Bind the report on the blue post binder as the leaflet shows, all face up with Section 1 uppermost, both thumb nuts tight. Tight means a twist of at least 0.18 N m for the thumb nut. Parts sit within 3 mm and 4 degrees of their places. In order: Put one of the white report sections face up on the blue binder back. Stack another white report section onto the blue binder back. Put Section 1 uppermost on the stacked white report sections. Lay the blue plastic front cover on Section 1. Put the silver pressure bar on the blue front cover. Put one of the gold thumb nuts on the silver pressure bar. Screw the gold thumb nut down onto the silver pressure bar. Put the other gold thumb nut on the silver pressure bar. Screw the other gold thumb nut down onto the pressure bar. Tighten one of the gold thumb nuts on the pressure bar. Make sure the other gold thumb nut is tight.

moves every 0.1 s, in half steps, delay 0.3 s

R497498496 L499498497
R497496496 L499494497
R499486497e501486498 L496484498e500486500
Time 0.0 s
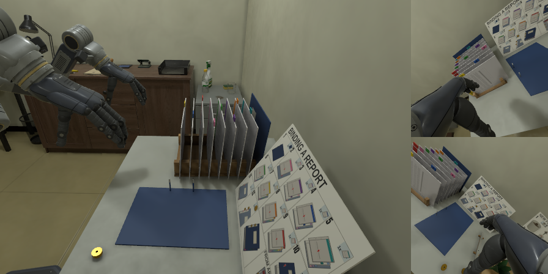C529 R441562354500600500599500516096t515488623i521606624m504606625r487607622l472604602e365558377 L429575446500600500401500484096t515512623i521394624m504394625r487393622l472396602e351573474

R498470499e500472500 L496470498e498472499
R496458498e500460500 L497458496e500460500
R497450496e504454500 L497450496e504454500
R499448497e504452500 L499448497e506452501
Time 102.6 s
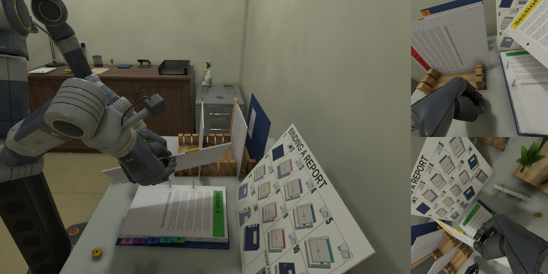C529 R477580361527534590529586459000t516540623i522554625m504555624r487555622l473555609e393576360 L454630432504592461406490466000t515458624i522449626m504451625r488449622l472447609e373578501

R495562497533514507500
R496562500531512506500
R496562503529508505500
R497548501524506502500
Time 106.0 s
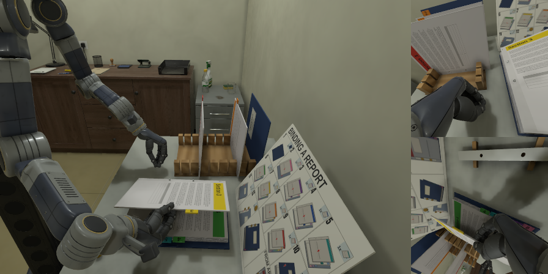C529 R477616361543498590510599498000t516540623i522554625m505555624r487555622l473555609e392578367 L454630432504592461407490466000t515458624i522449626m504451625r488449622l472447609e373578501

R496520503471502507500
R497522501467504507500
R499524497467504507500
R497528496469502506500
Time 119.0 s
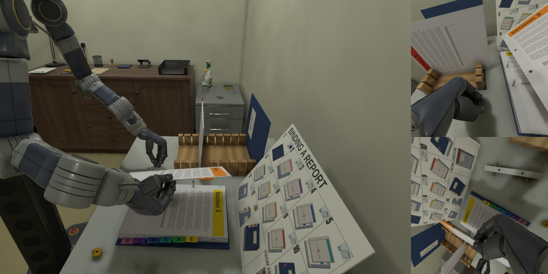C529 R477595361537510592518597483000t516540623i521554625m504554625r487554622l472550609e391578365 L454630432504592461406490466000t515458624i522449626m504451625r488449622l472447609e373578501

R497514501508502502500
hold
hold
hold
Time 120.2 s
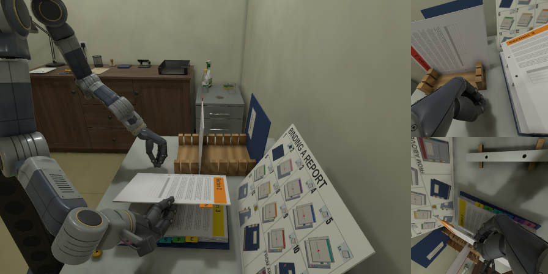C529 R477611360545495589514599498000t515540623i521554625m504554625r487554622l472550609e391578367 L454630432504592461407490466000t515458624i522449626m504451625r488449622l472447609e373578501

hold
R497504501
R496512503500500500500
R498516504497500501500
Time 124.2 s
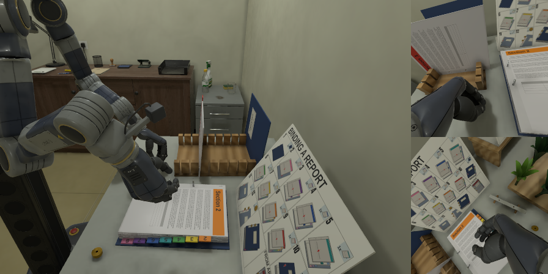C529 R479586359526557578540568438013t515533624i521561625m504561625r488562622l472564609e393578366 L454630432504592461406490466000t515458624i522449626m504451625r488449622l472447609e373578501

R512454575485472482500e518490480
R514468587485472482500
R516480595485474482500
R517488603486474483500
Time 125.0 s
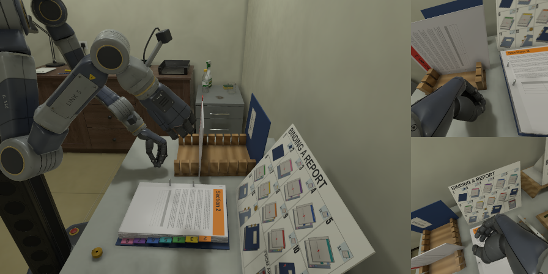C529 R484566391510571570578538450013t515533624i521561625m504561625r488562622l472564609e403575359 L454630432504592461407490466000t515458624i522449626m504451625r488449622l472447609e373577501

R515496606486476483500e558480502
R516498604486474483500e564476508
R518498605486474483500e568472517
R515498606485476482500e571468525
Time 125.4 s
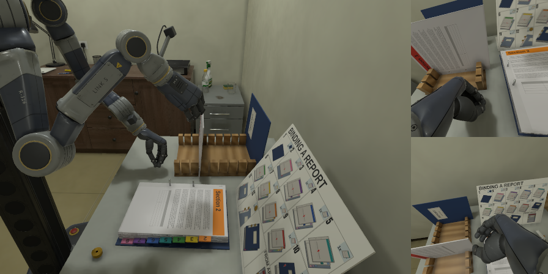C529 R489566415506578562590523463013t515533624i521561625m504561625r488562622l472564609e413572359 L454630432504592461407490466000t515458624i522449626m504451625r488449622l472447609e373577501

R514500603485476482500
R514512587487478486500
R510524569490480490500
R507536554491484488500
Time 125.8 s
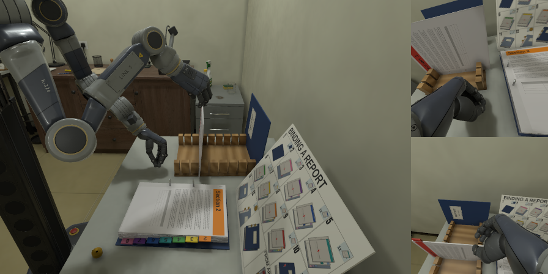C529 R493566441504586552598506483013t515533624i521561625m504561625r488562622l472564609e432564364 L454630432504592461407490466000t515458624i522449626m504451625r488449622l472447609e373577501

R507544542492486489500
R504542530495490493500e502500508
R503532520496494495500
R500518509
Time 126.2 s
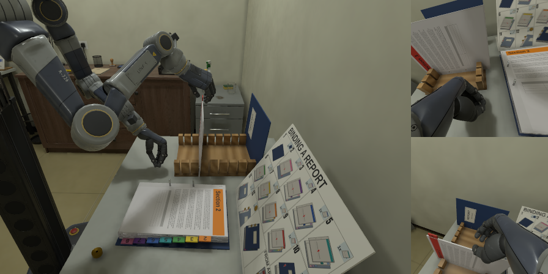C529 R495571455505589545600497496013t515533624i521561625m504561625r488562622l472564609e436562369 L454630432504592461407490466000t515458624i522449626m504451625r488449622l472447609e373577501

hold
R497500501500500500500
hold
R498500499
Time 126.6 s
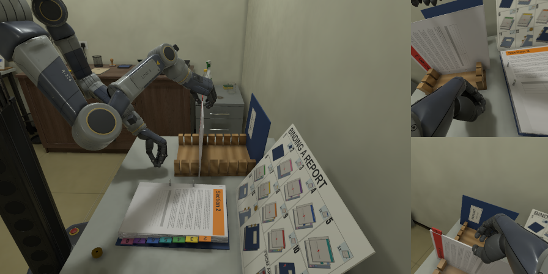C529 R497579460505590542600493502013t515533624i521561625m504561625r488562622l472564609e436563370 L454630432504592461406490466000t515458624i522449626m504451625r488449622l472447609e373578501

R498514499
R496528500
R493532501
R496532500t500503500i500496500m500497500r500496500l500496500
R496526500i500498499m500500501
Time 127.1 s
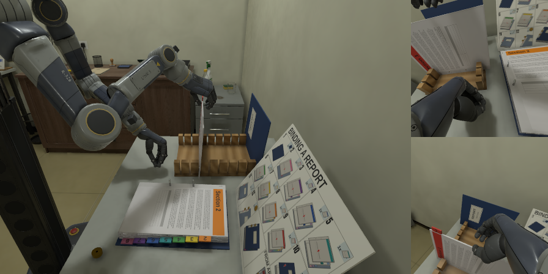C529 R497580460505590542600493502013t515533624i521561625m504561625r488562622l472564609e435563370 L454630432504592461406490466000t515458624i522449626m504451625r488449622l472447609e373577501

R494516499t501511497i499494498m500498499
R494514499t500501500i500499500m500499500
R493512501t501508497i500495499m500497499
Rt502515494i500491497m500495498r500496500l500496500
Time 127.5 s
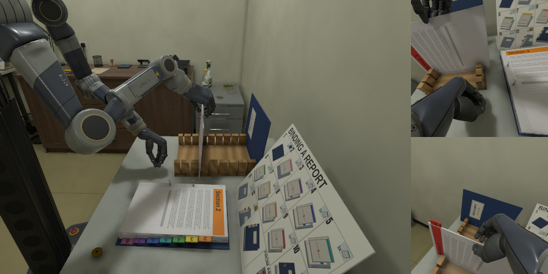C529 R496588460505590542600493502008t515535624i521559625m504560625r488558622l472560609e431566370 L454630432504592461406490466000t515458624i522449626m504451625r488449622l472447609e373577501

R496502500t503521491i499488496m500494498l500497500
Rt502518492i499488495l500497500
Ri499487495m500495498r500496498l500498500
Rt502518492m501494498r500495498l500498500
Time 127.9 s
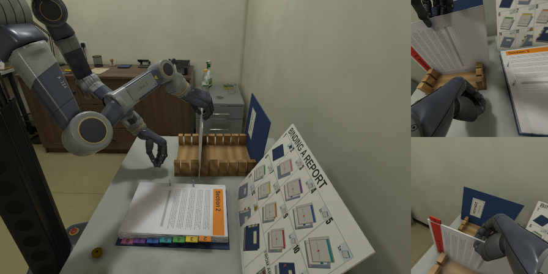C529 R495590460505590542600493502000t516542622i521556624m504556624r488556622l472558609e429567370 L454630432504592461406490466000t515458624i522449626m504451625r488449622l472447609e373577501

Ri499487495
Rl501498499
hold
R498500499500500500500
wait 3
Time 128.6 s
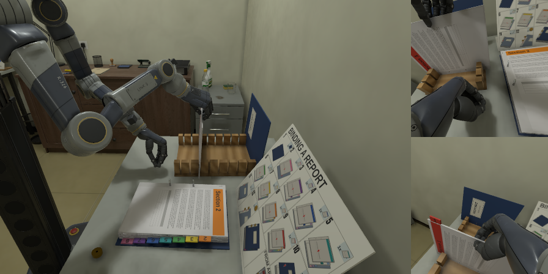C529 R495590460505590543600493502000t516542622i520555624m505555624r487554622l472555609e429567370 L454630432504592461406490466000t515458624i522449626m504451625r488449622l472447609e373577501

hold
Rl499500500
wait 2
R499496502
R500478500500498500500t501519492l501499500
R502456501499494502500e531478494
R504432500500488504500e548462492
R505416498499482506500e553454490
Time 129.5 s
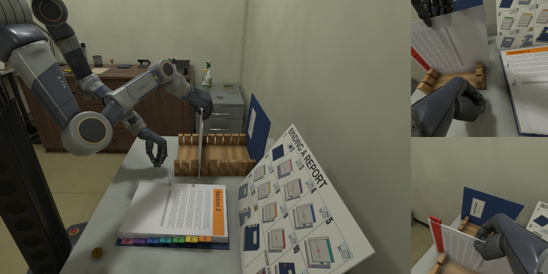C529 R495589460505590542600493503000t516542622i520555625m505555624r487554622l471555609e429567370 L454630432504592461406490466000t515458624i522449626m504451625r488449622l472447609e373578501

R506414489499480506500e550452488
R504420475499480506500e538458480
R505442441500488504500e509476462
R503466411501494503500e481496447
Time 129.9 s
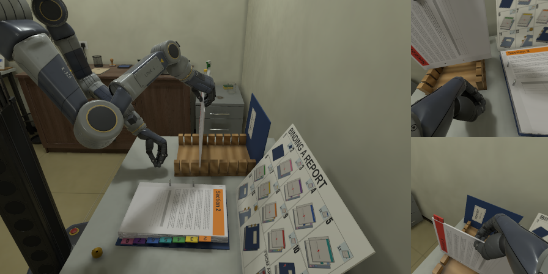C529 R496574459497591542599497513000t515542623i520556625m505555624r487553621l473554609e438560368 L454630432504592461406490466000t515458624i522449626m504451625r488449622l472447609e373577501

R502480396e463508443
R500486395e458510447
R502488396e459506450
R502488396e459504455
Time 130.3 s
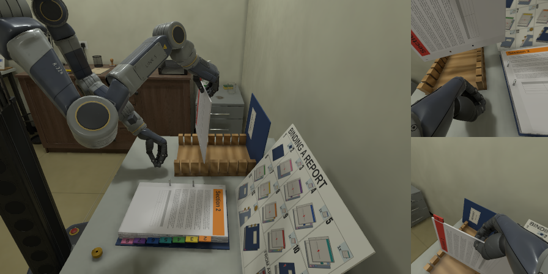C529 R497563444491591541598500521000t515542623i520556625m505555624r487553621l473554609e440555360 L454630432504592461406490466000t515458624i522449626m504451625r488449622l472447609e373578501

R501488398e460502460
R501488398e464500462
R502488396i500486494m500495497l500499500e465496465
R500488395e468494467
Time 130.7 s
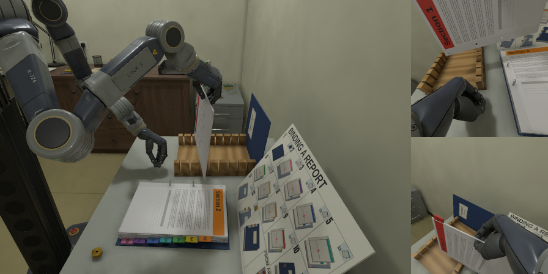C529 R498561421491590542598500521000t515542623i520556625m505555624r487553621l473554609e430557349 L454630432504592461407490466000t515458624i522449626m504451625r488449622l472447609e373577501

R500488395e471492470
R499488402499504502500e476490473
R492490418502514508500e479492480
R486492438504524514500e483496486
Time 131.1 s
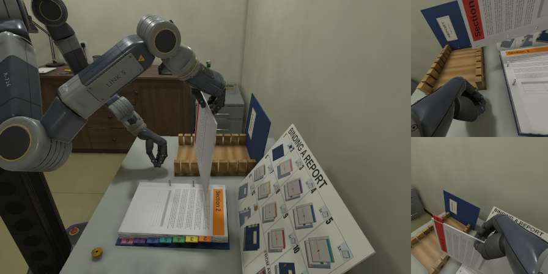C529 R499559397491590542598500521000t515542623i521556625m505555624r487553621l473554609e421557341 L454630432504592461406490466000t515458624i522449626m504451625r488449622l472447609e373578501

R483496461505528516500e486500492
R480496478505530516500e489502496
R479498484506532515500e489504499
R479498484508532515500
